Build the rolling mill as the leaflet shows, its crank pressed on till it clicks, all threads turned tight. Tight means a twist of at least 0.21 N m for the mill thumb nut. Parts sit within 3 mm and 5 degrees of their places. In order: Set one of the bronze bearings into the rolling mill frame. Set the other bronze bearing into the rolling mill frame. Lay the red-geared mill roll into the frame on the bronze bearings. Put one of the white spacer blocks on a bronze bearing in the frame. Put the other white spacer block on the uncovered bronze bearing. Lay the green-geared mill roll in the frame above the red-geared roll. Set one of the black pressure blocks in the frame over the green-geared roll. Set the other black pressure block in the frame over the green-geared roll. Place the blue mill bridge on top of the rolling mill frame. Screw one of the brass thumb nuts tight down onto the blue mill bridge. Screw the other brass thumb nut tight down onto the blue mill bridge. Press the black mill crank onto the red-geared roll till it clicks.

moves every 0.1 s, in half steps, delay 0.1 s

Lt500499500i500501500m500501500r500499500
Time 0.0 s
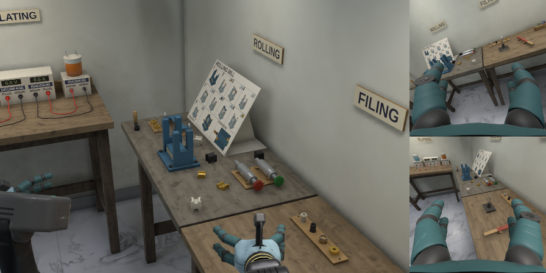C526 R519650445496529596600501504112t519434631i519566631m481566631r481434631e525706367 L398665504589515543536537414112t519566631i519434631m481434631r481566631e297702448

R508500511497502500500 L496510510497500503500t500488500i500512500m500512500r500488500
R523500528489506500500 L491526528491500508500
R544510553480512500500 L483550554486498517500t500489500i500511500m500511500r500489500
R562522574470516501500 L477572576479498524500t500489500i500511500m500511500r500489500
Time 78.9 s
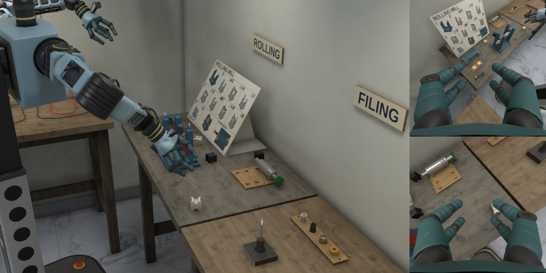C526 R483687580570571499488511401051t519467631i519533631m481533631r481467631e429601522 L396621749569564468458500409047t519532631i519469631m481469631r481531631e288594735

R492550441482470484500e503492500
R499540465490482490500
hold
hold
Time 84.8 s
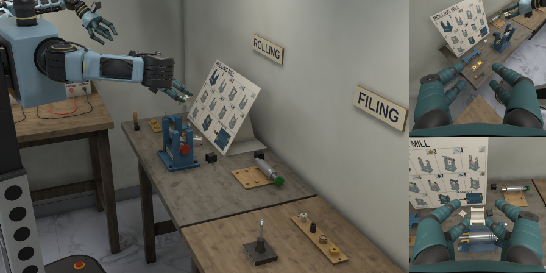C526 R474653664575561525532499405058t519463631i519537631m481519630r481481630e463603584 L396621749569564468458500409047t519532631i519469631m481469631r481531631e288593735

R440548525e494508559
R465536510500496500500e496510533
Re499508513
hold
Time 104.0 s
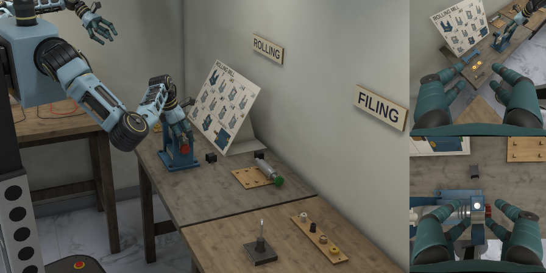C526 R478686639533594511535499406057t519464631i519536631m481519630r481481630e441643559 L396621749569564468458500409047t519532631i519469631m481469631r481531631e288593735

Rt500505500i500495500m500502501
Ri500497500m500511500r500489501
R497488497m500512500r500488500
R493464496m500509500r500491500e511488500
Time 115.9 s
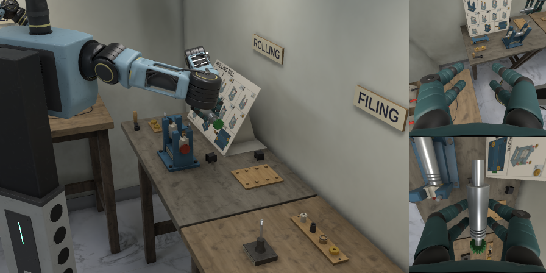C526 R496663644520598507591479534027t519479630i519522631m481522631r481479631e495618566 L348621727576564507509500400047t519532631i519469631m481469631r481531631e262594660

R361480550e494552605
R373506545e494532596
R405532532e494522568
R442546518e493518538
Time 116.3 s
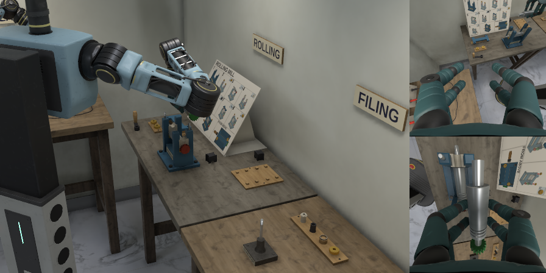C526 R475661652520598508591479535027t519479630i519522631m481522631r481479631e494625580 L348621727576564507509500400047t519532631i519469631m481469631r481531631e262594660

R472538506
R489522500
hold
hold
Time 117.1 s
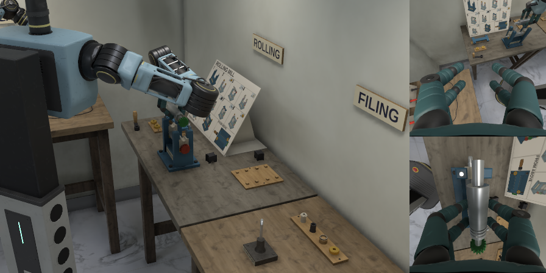C526 R470668654520598508591479535027t519479630i519522631m481522631r481479631e493627582 L348621727576564507509500400047t519532631i519469631m481469631r481531631e262594660

R503542497504500501500
R501546499507500501500
R501548499507500501500
R501546499507500501500
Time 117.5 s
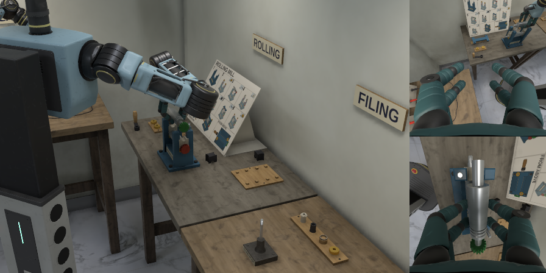C526 R471675654519598510591479535027t519479630i519522631m481522631r481479631e493628579 L348621727576564507509500400047t519532631i519469631m481469631r481531631e262594660

R500538497
R501530496t500522491m500466482r500533482
R499520493
R500514492
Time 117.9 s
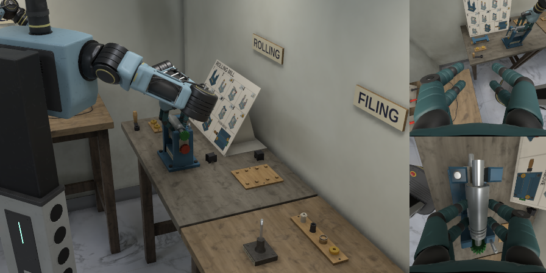C526 R471682654518598513592479534027t519479630i519522631m481522631r481479631e492629577 L348621727576564507509500400047t519532631i519469631m481469631r481531631e262594660

R499510493496500499500
R499508496492500497500
R497506500487500496500
R497504503
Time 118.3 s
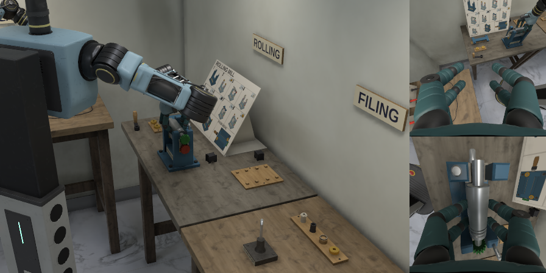C526 R471685654519598510591479534027t519479630i519522631m481522631r481479631e491631578 L348621727576564507509500400047t519532631i519469631m481469631r481531631e262594660

R497504503492500497500
R497504500
R497502497
hold
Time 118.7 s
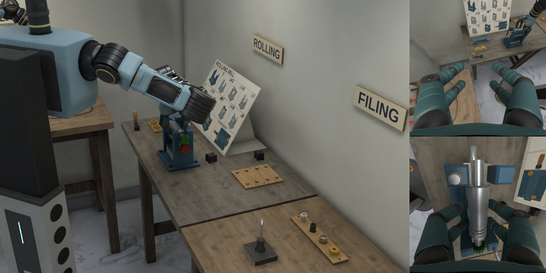C526 R471686654520598506591479535027t519479630i519522631m481522631r481479631e490632581 L348621727576564507509500400047t519532631i519469631m481469631r481531631e262594660

hold
hold
R500496497499500499500
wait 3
R499500499t500511496i500482493m500481493r500518493
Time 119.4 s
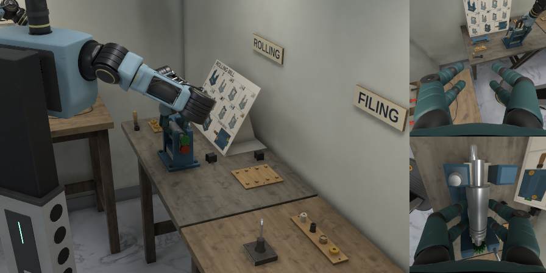C526 R471687654521598506591479535028t519479630i519523631m481522631r481479631e490632581 L348621727576564507509500400047t519532631i519469631m481469631r481531631e262594660

Rt500500501i500501500m500499500r500499500
Rt500498500i500502500m500502500r500498500
Rt500496500i500504500m500504500r500496500
R500500497t500490500i500509500m500509500r500490500
Rt500489500i500510500m500510500r500490500
Rt500492500i500506500m500507500
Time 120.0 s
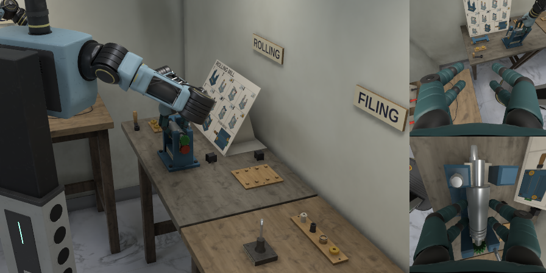C526 R471687654521598505591479535041t519472631i519529631m481528631r481472631e490633581 L348621727576564507509500400047t519532631i519469631m481469631r481531631e262594660

Rt500497500m500503500r500496500
Rr500499500
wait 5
R500486497
R500464497
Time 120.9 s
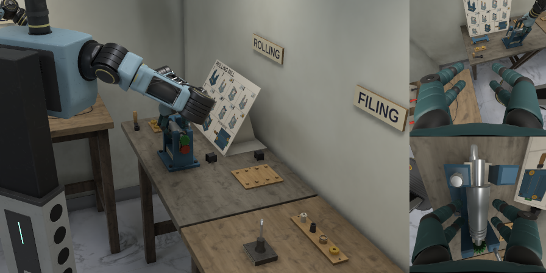C526 R471687654521598505591479535050t519467631i519533631m481533631r481467631e490632581 L348621727576564507509500400047t519532631i519469631m481469631r481531631e262594660

R506434497507498504500
R516408493516494513500
R538398487525488523500
R567400479532484530500
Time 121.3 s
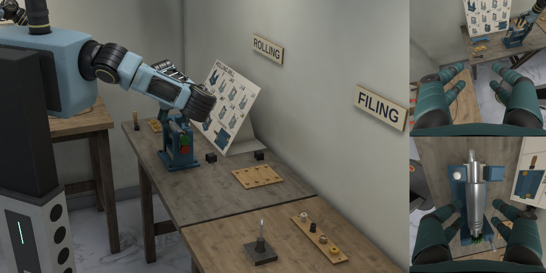C526 R472677654517598510591480536050t519467631i519533631m481533631r481467631e493626576 L348621727576564506509500400047t519532631i519469631m481469631r481531631e262594660

R595414474537482534500
R616430469541480536500
R632446471542480537500e483314404
R643458471545482534500e475360432
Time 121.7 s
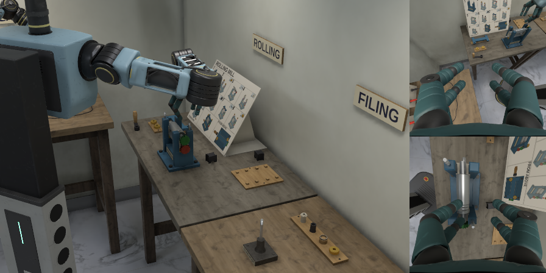C526 R485665650497596528590490543050t519467631i519533631m481533631r481467631e495600557 L348621726576564507509500400047t519532631i519469631m481469631r481531631e262594660

R653468472545486534500e479424459
R659476470547486533500
R654482468547486533500
R646484468545484531500
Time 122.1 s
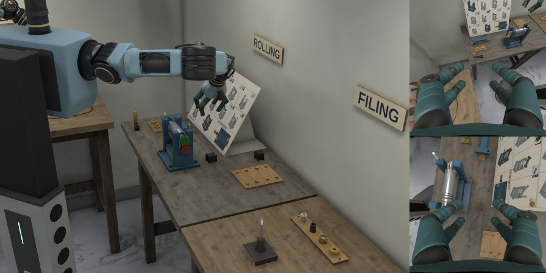C526 R507660646476585547587498549050t519467631i519533631m481533631r481467631e493591553 L348621727576564507509500400047t519532631i519469631m481469631r481531631e262594661

R626484474539486528500
R599484478532488524500
R565486486523490517500
R534490492
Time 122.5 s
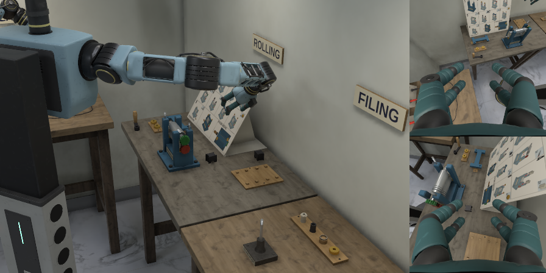C526 R527657642459568561583500555050t519467631i519533631m481533631r481467631e495602558 L348621726576564507509500400047t519532631i519469631m481469631r481531631e262594661

hold
hold
hold
hold
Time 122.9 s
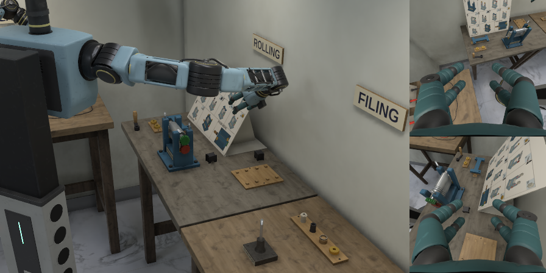C526 R529656642456565562582500557050t519467631i519533631m481533631r481467631e496604560 L348621726576564507509500400047t519532631i519469631m481469631r481531631e262593660

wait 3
R497500497
R497502497
hold
R499500499
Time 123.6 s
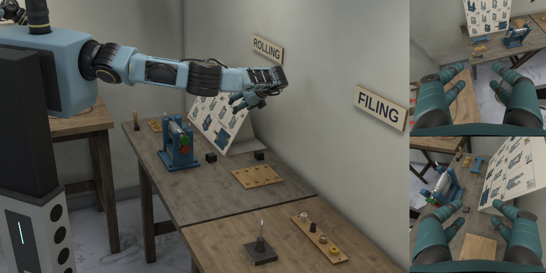C526 R529657642456565562582500557050t519467631i519533631m481533631r481467631e496604560 L348621726576564507509500400047t519532631i519469631m481469631r481531631e262594660

hold
hold
hold
R499504499e500508500 L499506499e501508501
R499516499e500518500 L499516499e501520501
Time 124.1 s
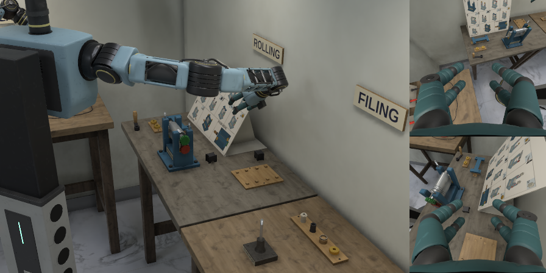C526 R529657642456565562582500557050t519467631i519533631m481533631r481467631e496604560 L348621726576564507509500400047t519532631i519469631m481469631r481531631e262594660

R499530499e500534500 L499530499e501534501
R499544499e500548500 L497544497e500550500
R499558499e500560500 L497558497e500560500
R499570499e500568500 L497572497e500566500
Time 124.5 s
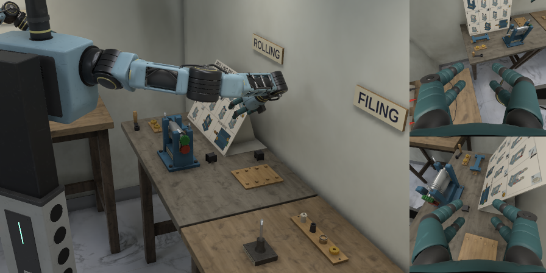C526 R530663642456565562582500557050t519467631i519533631m481533631r481467631e496610560 L348628726576564507509500400047t519532631i519469631m481469631r481531631e262600660

R497576497e500572503 L499576499e500566500
R499574499e500570503 L499574499e500566500
R499568499e500566500 L499568499e501566501
R499562499e500564500 L499562499e501566501
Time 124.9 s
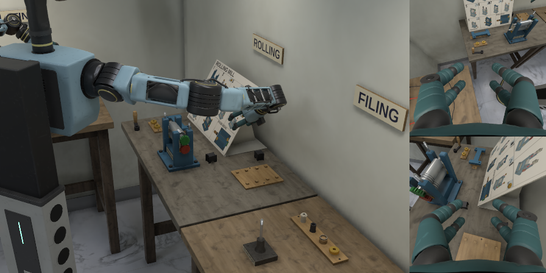C526 R530675642456565562582500557050t519467631i519533631m481533631r481467631e496621560 L348639726576564507509500400047t519532631i519469631m481469631r481531631e262610660

R497562497e500564500 L499564499e501566501
R497562497e500564500 L499562499e501566501
R499562499e500566500 L499564499e501566501
R497562500e500566500 L499562499e500566500
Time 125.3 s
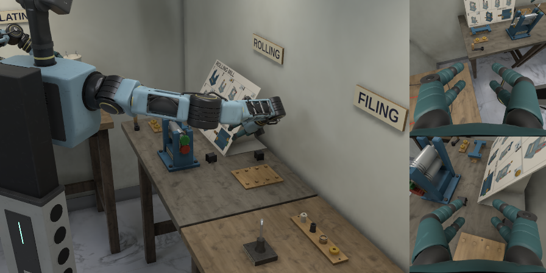C526 R529685642456565562582500557050t519467631i519533631m481533631r481467631e496631560 L348649726576564507509500400047t519532631i519469631m481469631r481531631e262620660

R497564500e500566500 L497564497e500564500
R499562499e500566500 L497562497e500564500
R499562499e500566500 L497562497e500566500
R499558499e500564500 L499558499e501566501
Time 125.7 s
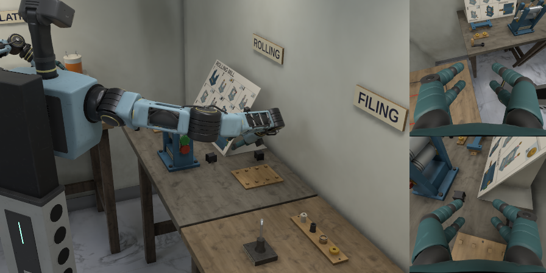C526 R529695642456565562582500557050t519467631i519533631m481533631r481467631e496641560 L348659726576564507509500400047t519532631i519469631m481469631r481531631e262630660

R499550499e500560497 L499550499e501566504
R499536499e500546497 L499536499e500550506
L499520499e500532503
hold
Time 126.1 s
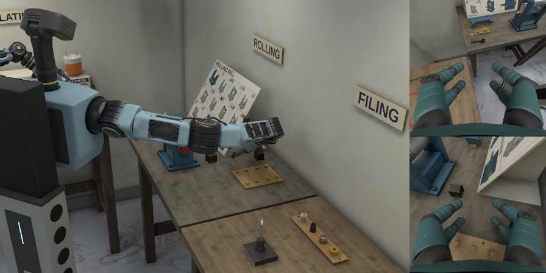C526 R529701642456565562582500557050t519467631i519533631m481533631r481467631e496649560 L348666726576564507509500400047t519532631i519469631m481469631r481531631e262638660

hold
hold
L499502499
hold
hold
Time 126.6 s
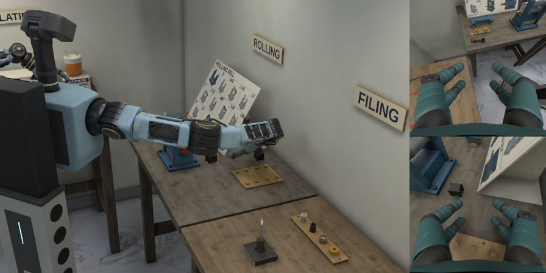C526 R529702642456565562582500557050t519467631i519533631m481533631r481467631e496649560 L348666726576564507509500400047t519532631i519469631m481469631r481531631e262639661

R518490501501508499500
R541478504503518500500
R571460509503532500500
R592448513501542501500
R602450520501548501500
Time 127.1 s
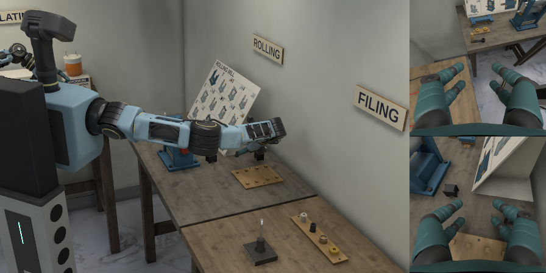C526 R536698643463564567587500549050t519467631i519533631m481533631r481467631e496650562 L348666726576564507509500400047t519532631i519469631m481469631r481531631e262639661

R597464527503546500500
R569492530501536499500
R539514528501524499500
R514520520
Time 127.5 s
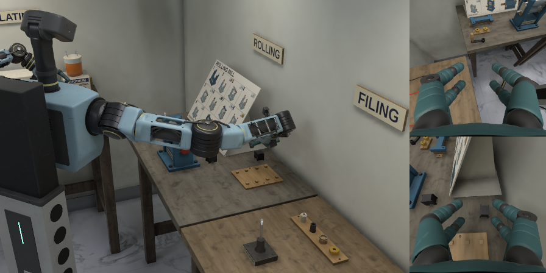C526 R551694647478564574596500528050t519467631i519533631m481533631r481467631e497653567 L348666726576564507509500400047t519532631i519469631m481469631r481531631e262639661

hold
hold
hold
hold
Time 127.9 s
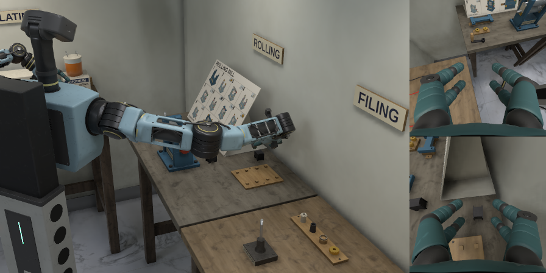C526 R552696649481564575597500525050t519467631i519533631m481533631r481467631e497654568 L348666726576564507509500400047t519532631i519469631m481469631r481531631e262639660

R497516511
R494534523499500499500
R491548531
R491552531
